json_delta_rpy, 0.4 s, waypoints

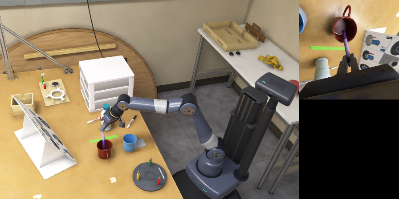R 559 -420 156, 40 -28 -87, 90 31 32, 12. Base. Camera 1207 665 1407, -52 -58 -63, -79 61 9

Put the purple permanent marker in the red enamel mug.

{"arm": {"position": {"x": 4.1, "y": 8.7, "z": -42.5}, "grip": 0.00}, "base": {"forward": 0.0, "left": 0.1, "turn_left": 0.0}}
